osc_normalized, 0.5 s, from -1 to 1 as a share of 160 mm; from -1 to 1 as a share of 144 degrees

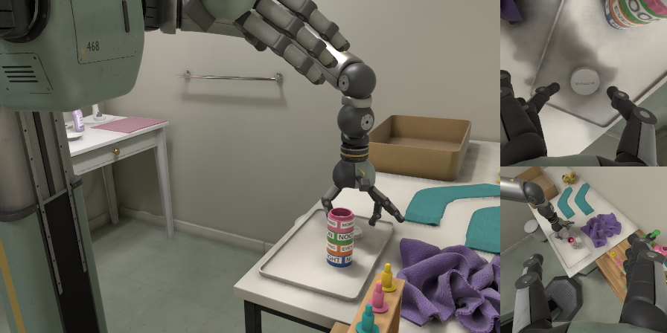R 499 -180 444, 50 56 -66, 68 -73 -10, 126, tips 0 -75 145, 23 74 147, 0 74 147, -23 74 147. L 588 169 43, 1 -1 -100, -98 -18 -1, 74, tips 0 47 145, 23 -102 129, 0 -45 147, -23 -98 133. Camera 584 -709 473, -24 91 -33, 97 24 -4

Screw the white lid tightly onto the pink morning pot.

[0.000, 0.000, 0.000, 0.000, 0.000, 0.000, -1.00, 0.000, 0.000, 0.000, 0.000, 0.000, 0.000, 0.000, 0.000, 0.000, 0.000, 0.000, 0.000, -0.008, -0.009, -0.072, 0.000, 0.000, 0.000, -0.03, 0.000, -0.034, 0.000, 0.000, 0.000, 0.000, 0.000, 0.031, -0.001, 0.000, 0.000, 0.000]
